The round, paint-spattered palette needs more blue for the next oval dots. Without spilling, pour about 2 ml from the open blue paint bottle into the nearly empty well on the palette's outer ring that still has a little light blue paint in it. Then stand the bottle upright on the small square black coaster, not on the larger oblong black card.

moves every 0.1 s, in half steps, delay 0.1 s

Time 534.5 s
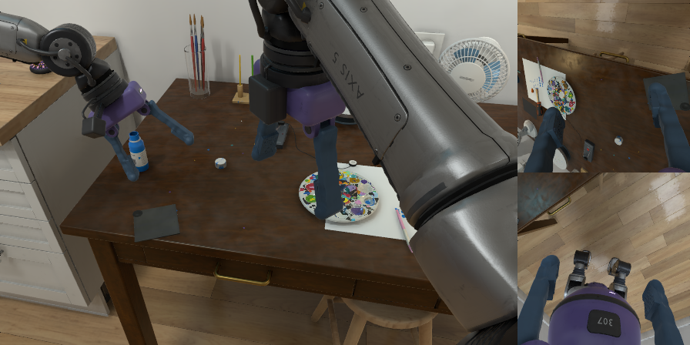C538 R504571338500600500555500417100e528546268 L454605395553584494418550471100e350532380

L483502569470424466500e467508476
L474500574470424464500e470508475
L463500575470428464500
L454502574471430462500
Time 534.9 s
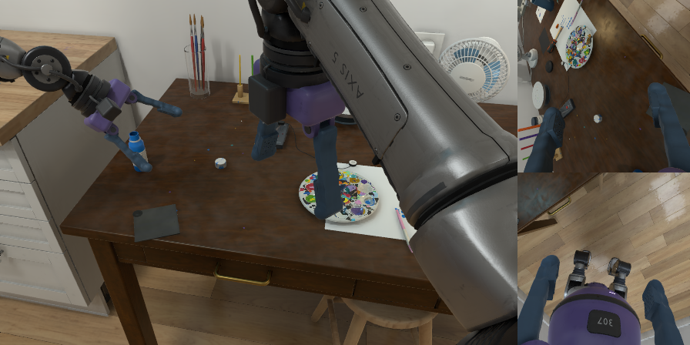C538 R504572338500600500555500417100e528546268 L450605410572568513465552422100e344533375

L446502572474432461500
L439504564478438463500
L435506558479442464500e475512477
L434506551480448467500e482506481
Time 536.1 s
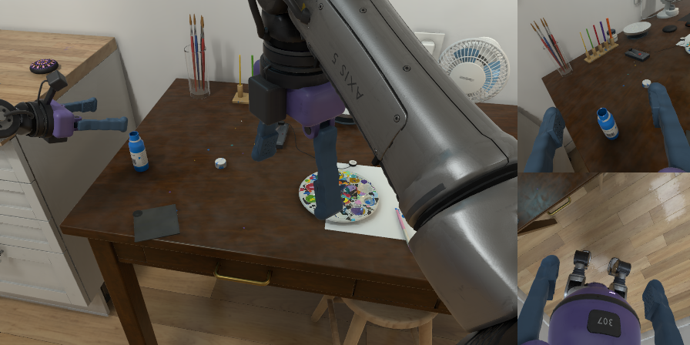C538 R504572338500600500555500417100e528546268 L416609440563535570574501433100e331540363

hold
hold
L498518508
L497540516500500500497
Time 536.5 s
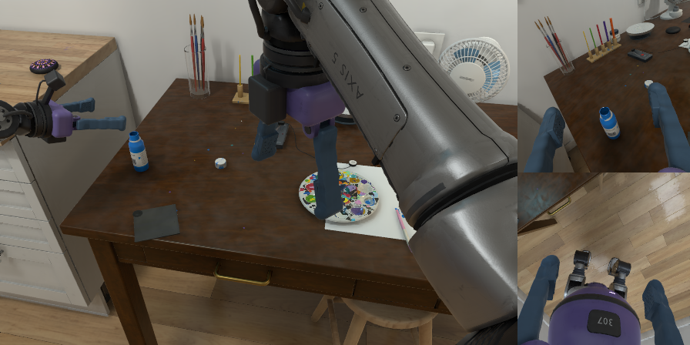C538 R504572338500600500555500417100e528546268 L416609440562534570575500434100e331540363

L500556520
L502566519500500500491
L509570519
L512572521500500500493
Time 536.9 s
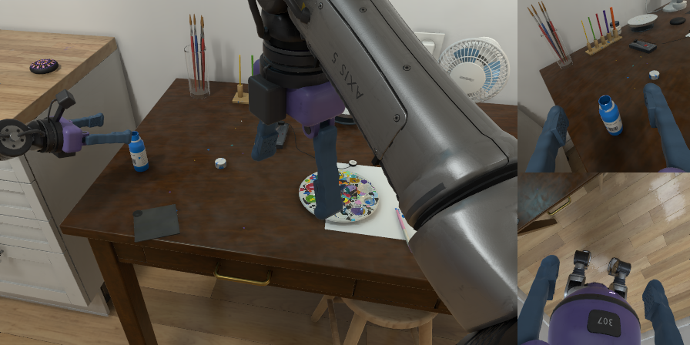C538 R504572338500600500555500417100e528546268 L416622444563534570575500434091e333548370

L517570526
L520562527499500502491
L523548526
L521534525500498500490
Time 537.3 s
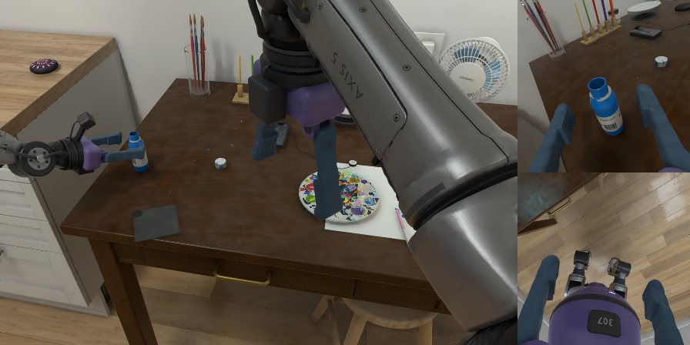C538 R504572338500600500555500417100e528546268 L420637450563534570574500433075e339558380

L517522521
L512512517
L508504511
hold
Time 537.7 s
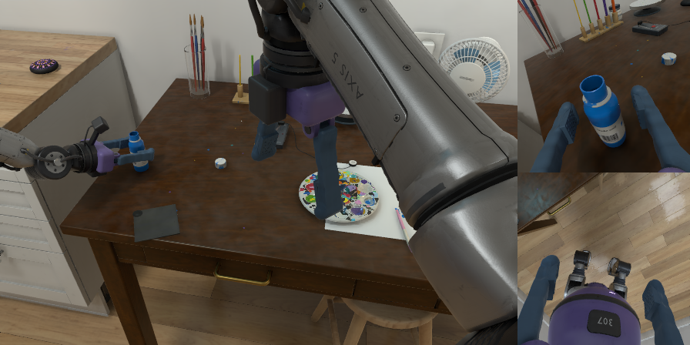C538 R504572338500600500555500417100e528546268 L424641454562534571575500434065e344562386

hold
L498500499500500500460
L500500500500500500460
L500500500500500500460
hold
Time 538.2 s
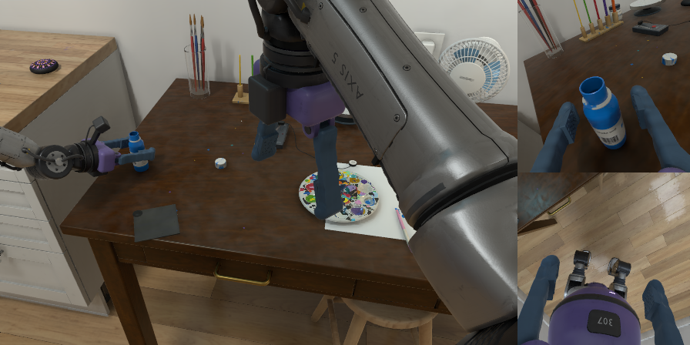C538 R504572338500600500555500417100e528546268 L424641455562534571575500434057e344563386

L500500500500500500477
hold
hold
L501500498500500500493
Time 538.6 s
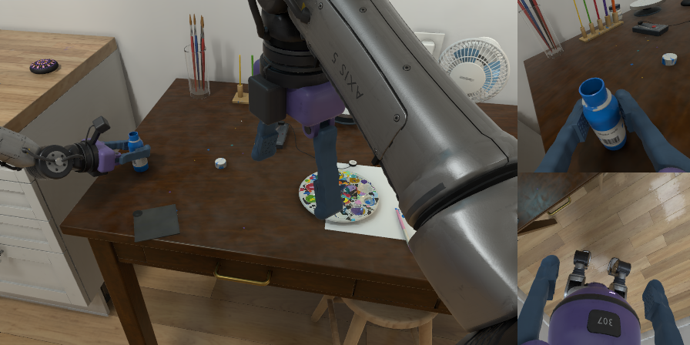C538 R504572338500600500555500417100e528546268 L424641455562534571575500434029e344563386

L501500498500500500504
hold
hold
hold
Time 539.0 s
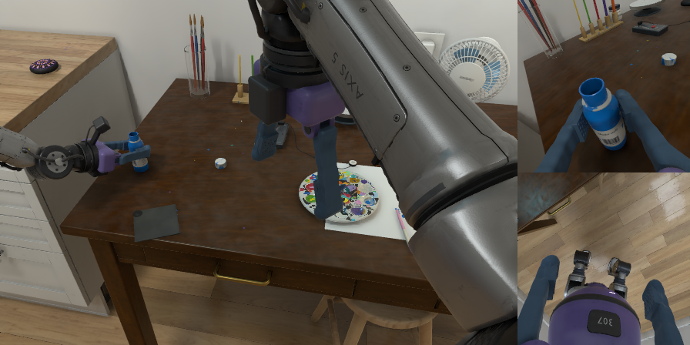C538 R504572338500600500555500417100e528546268 L424641454562534571575500434028e344563386

hold
L503484499
L511466496
L528456491
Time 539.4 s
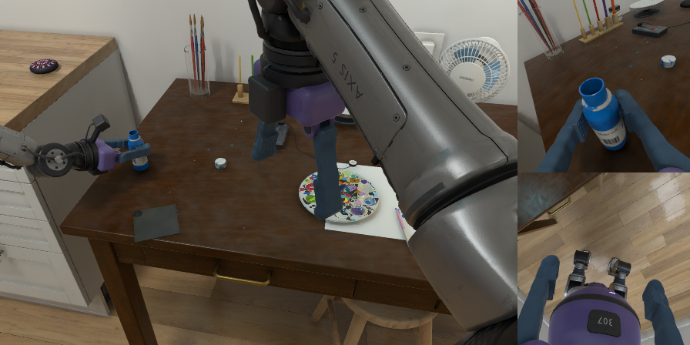C538 R504572338500600500555500417100e528546268 L424639454562534571575500434029e344562385

L548454487500496500500
L568458481498494499500
L584464475496492498500
L592472473494490495500
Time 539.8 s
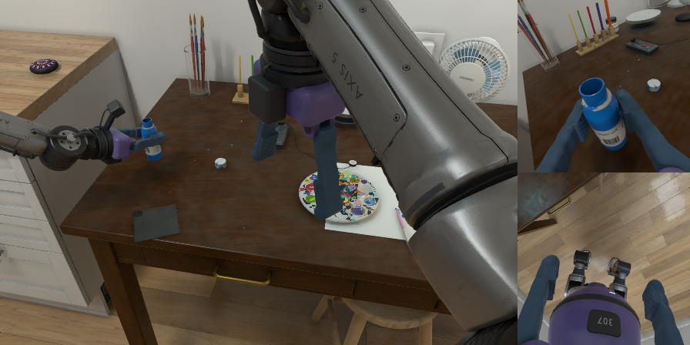C538 R504572338500600500555500417100e528546268 L437629451560534572577499436029e344561385

L596482470490490493500
L598488471488490492500
L598490471486488491500
L600494470482488492500
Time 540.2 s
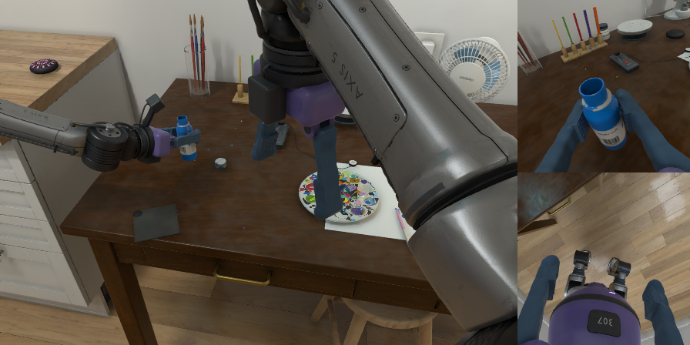C538 R504572338500600500555500417100e528546268 L458625444556537574582490443029e354569393

L600498470482490492500e583548535
L599500469483490490500
L599500469483490490500
L599506469480490491500
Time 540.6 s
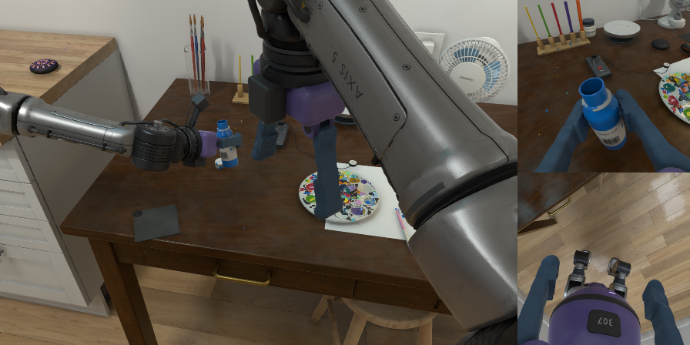C538 R504572338500600500555500417100e528546268 L480625437553544573585477453029e371580400

L600506470478490490500
L600508470478490490500
L599510469476490489500
L599512469475492488500
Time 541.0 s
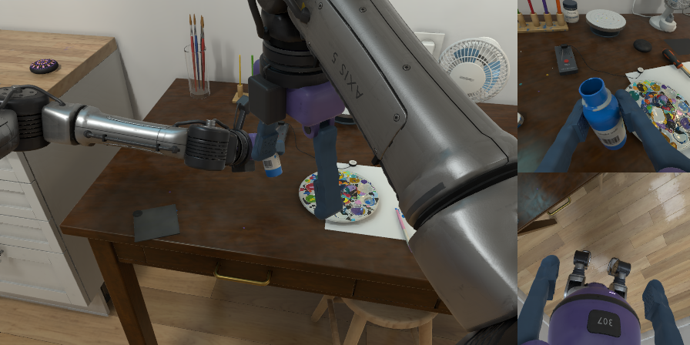C538 R504572338500600500555500417100e528546268 L503626430550552569586463465029e393589403

L599512469475492488500
L599514467475492488500e593512481
L598518466473492487500
L597518468469494486500
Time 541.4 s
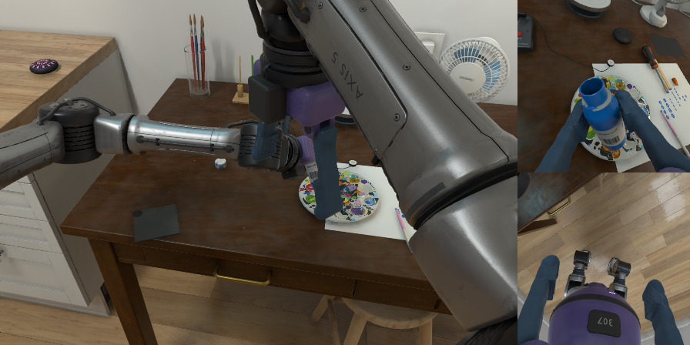C538 R504572338500600500555500417100e528546268 L525630423551561561584450479029e415593399

L591520470467496485500
L586522472468496483500
L578522475469498481500
L569522479469498481500
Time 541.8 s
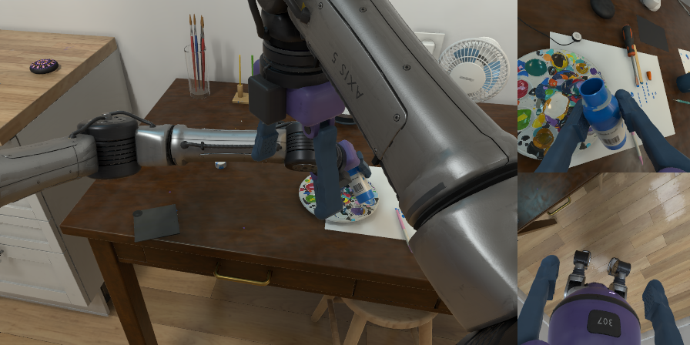C538 R504572338500600500555500417100e528546268 L545635416556568547578438497029e432596392

L559522481471498482500
L547518484475500482500
L533516491479500484500
L522514495484500488500
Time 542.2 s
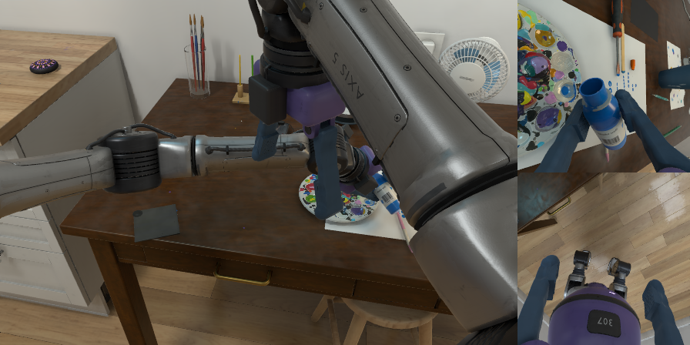C538 R504572338500600500555500417100e528546268 L558639412565569533570429511029e442599385

L515510496489500490500
L507504499494500495500
hold
hold
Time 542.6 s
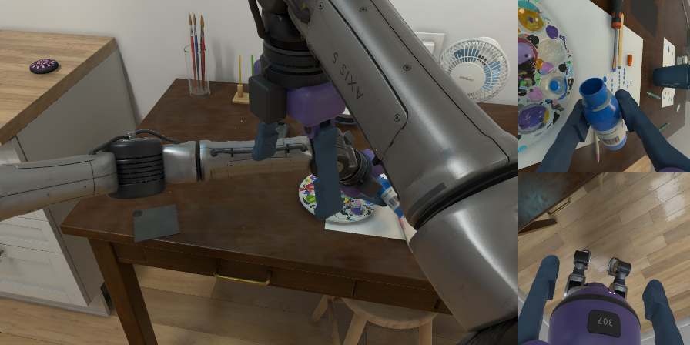C538 R504572338500600500555500417100e528546268 L560641411568568527566427517029e444600383

hold
hold
hold
hold
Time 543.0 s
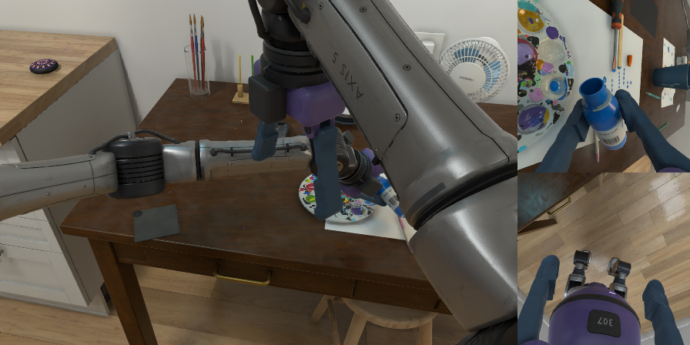C538 R504572338500600500555500417100e528546268 L560641412568568527566427517029e444600383

hold
hold
hold
hold
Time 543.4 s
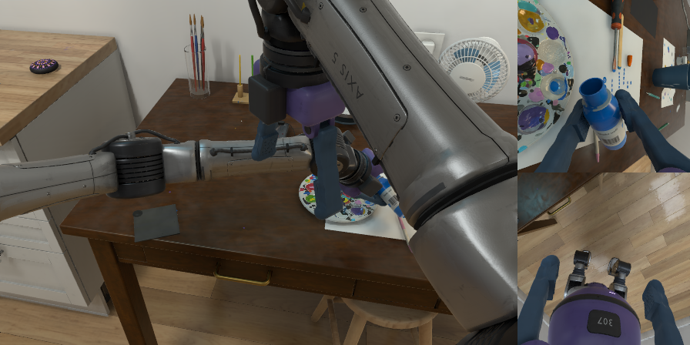C538 R504572338500600500555500417100e528546268 L560641412568568527566427517029e444600383

hold
hold
hold
hold
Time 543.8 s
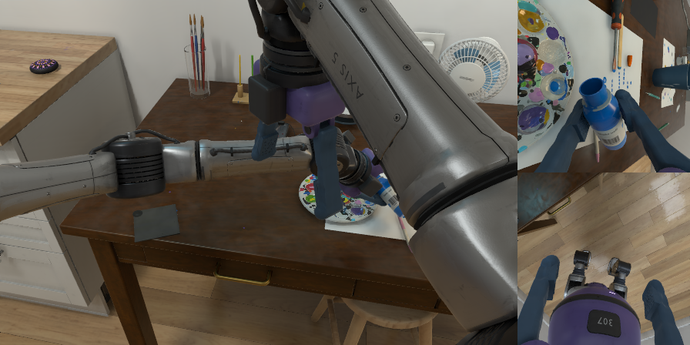C538 R504572338500600500555500417100e528546268 L560641412568568527566427517029e444600383

hold
hold
L502506496492500494500
L501514494485500491500
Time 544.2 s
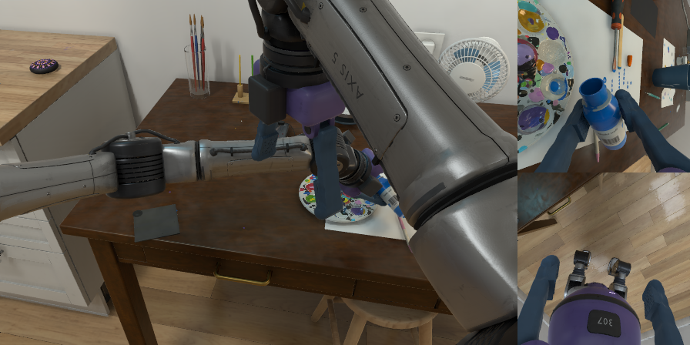C538 R504572338500600500555500417100e528546268 L560641411569567527565426518029e444600383

L499514497483500490500
L501506498485502489500
L501500498
L500500500496500498500
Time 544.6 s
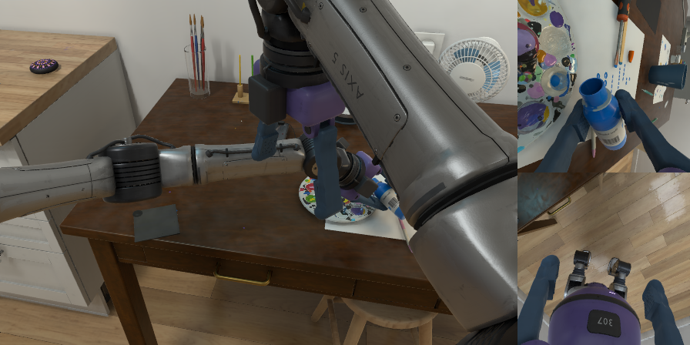C538 R504572338500600500555500417100e528546268 L560643411574565519560424526029e442603383

hold
L501500498
hold
hold
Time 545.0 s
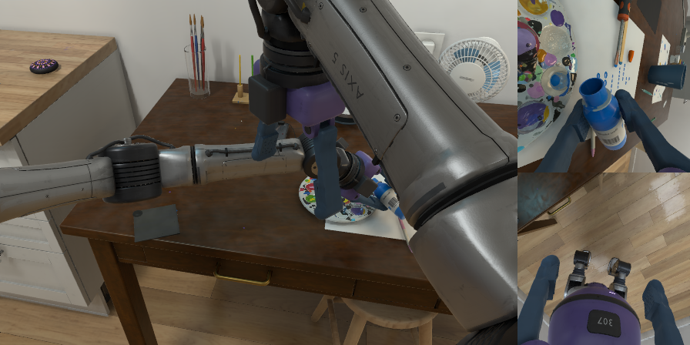C538 R504572338500600500555500417100e528546268 L561643411574565518560424527029e441603383

hold
hold
hold
hold
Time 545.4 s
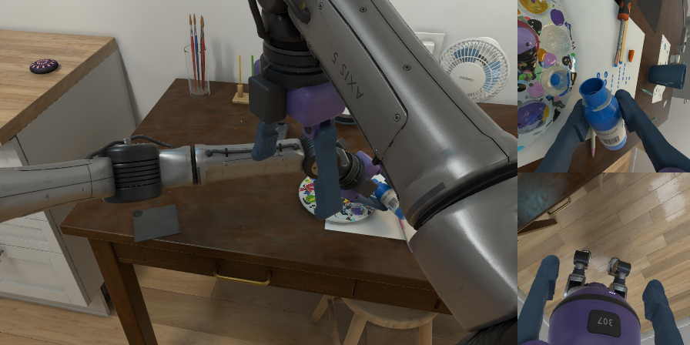C538 R504572338500600500555500417100e528546268 L561643411574565518560424527029e441603383

L501500498495500496500
L501500498492500494500
hold
L500500500498500499500
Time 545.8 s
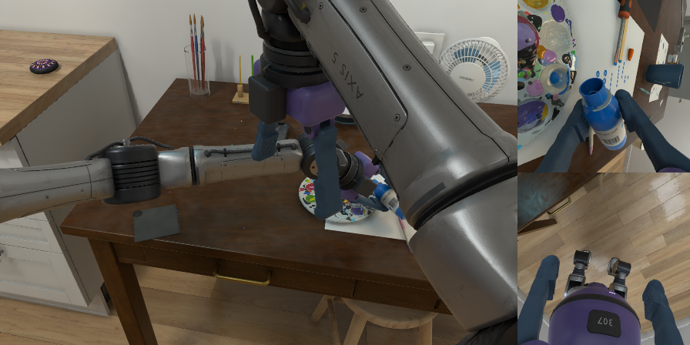C538 R504572338500600500555500417100e528546268 L561643411576563516558424530029e441604383

hold
hold
hold
hold
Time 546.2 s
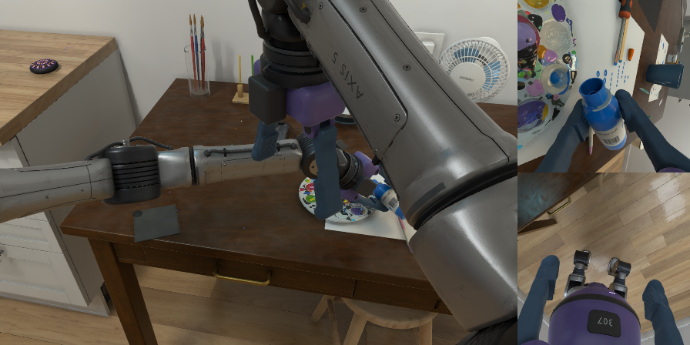C538 R504572338500600500555500417100e528546268 L561643411576563516557424530029e441604383

hold
hold
hold
L500500500497500496500
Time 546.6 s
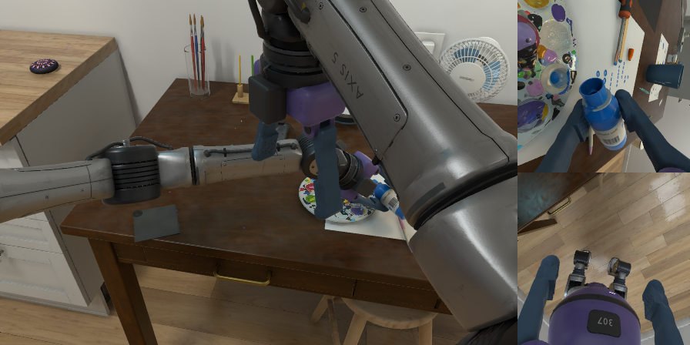C538 R504572338500600500555500417100e528546268 L561643410576563516557424530029e441604383

L499500502494500495500
hold
L500500500498500499500
L500500500
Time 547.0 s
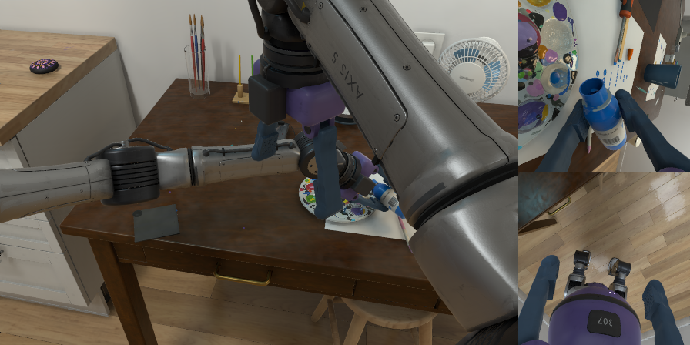C538 R504572338500600500555500417100e528546268 L561643411577562514556423532029e440604383

hold
hold
hold
hold
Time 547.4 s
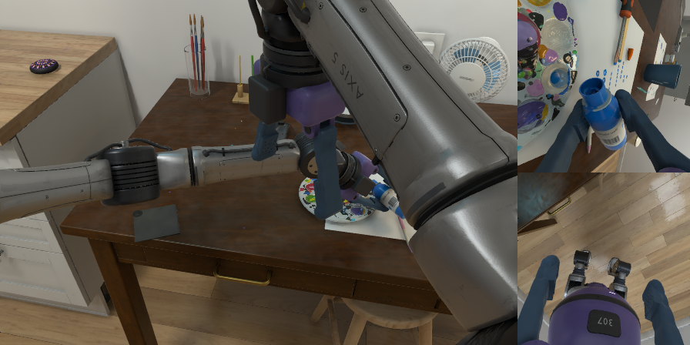C538 R504572338500600500555500417100e528546268 L561643411577562514556423532029e440604383

hold
hold
hold
L500500500496500498500
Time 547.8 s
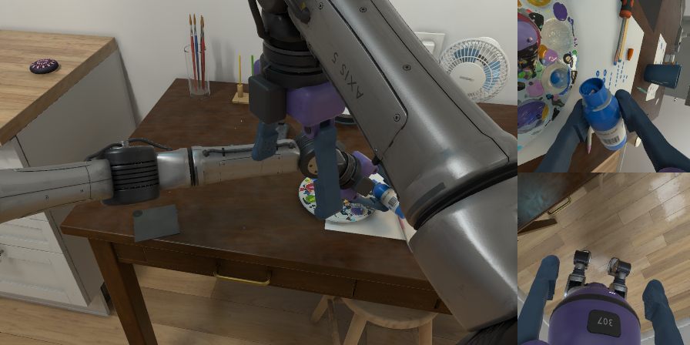C538 R504572338500600500555500417100e528546268 L561643411577562514556423532029e440604383

L500500500495500497500
hold
hold
hold
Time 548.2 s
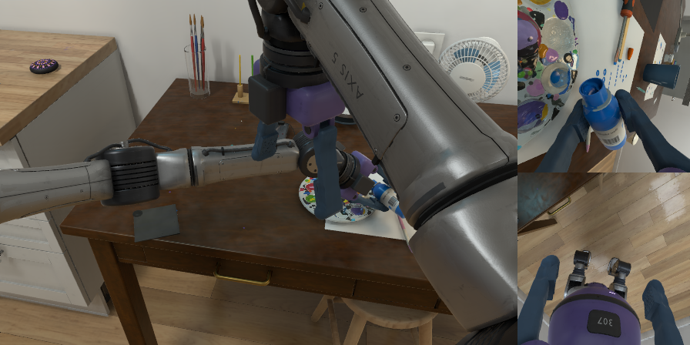C538 R504572338500600500555500417100e528546268 L561643411578561512555424534029e440605383

hold
hold
hold
hold
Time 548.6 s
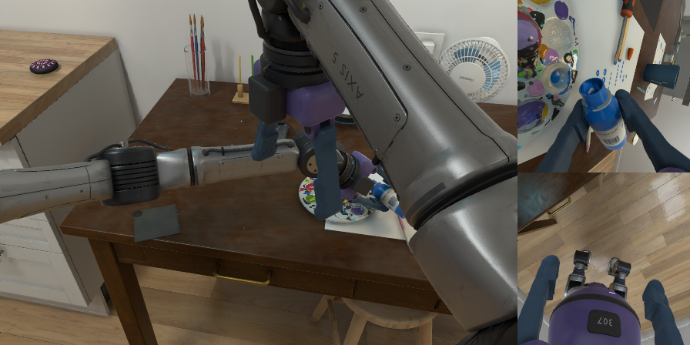C538 R504572338500600500555500417100e528546268 L561643411578561513555424534029e440605383

hold
hold
hold
hold
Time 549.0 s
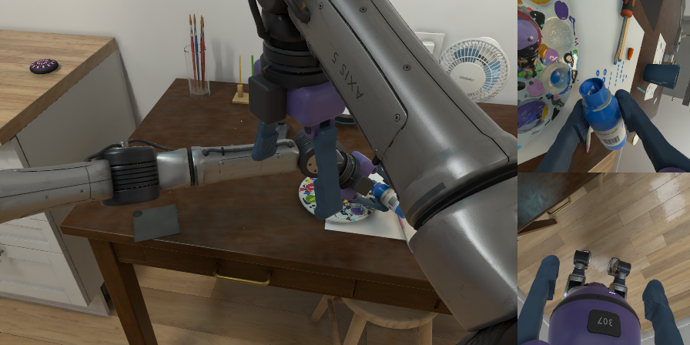C538 R504572338500600500555500417100e528546268 L561643411578561513555424534029e440605383

hold
hold
hold
hold
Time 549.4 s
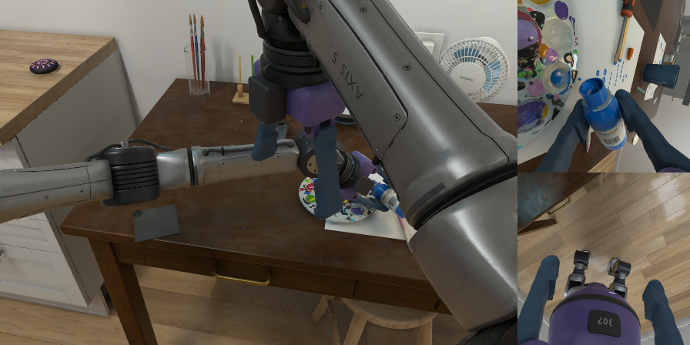C538 R504572338500600500555500417100e528546268 L561643411578561513555424534029e440605383

hold
hold
hold
hold
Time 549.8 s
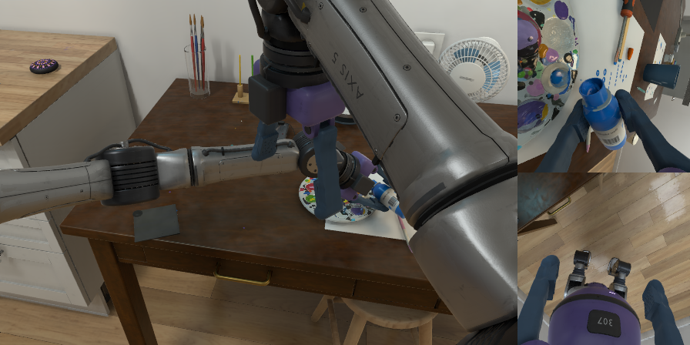C538 R504572338500600500555500417100e528546268 L561643411578561513555424534029e440605383

hold
hold
hold
hold
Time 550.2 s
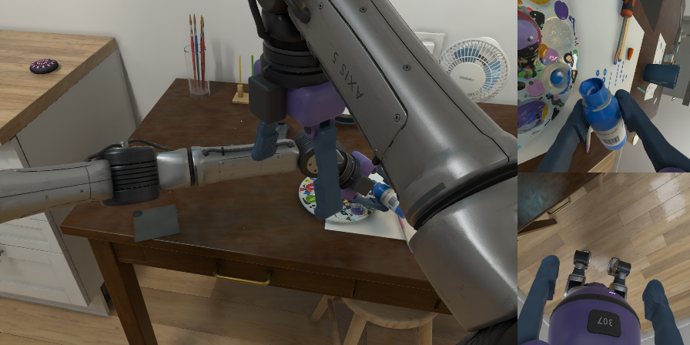C538 R504572338500600500555500417100e528546268 L561643411578561513555424534029e440605383

L501500498498500499500
L501500498497500496500
hold
L500498500498500499500
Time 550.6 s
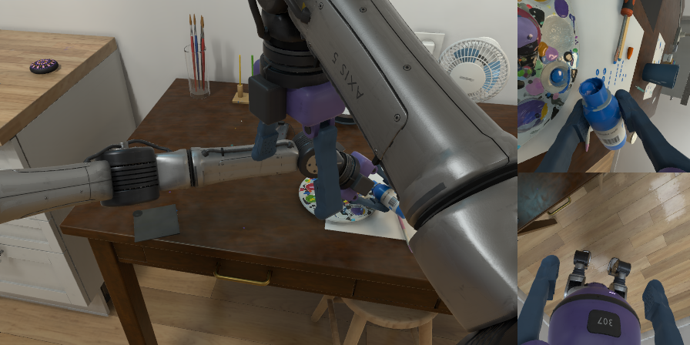C538 R504572338500600500555500417100e528546268 L561643410579561512554423535029e440605383

L500498500
hold
hold
hold
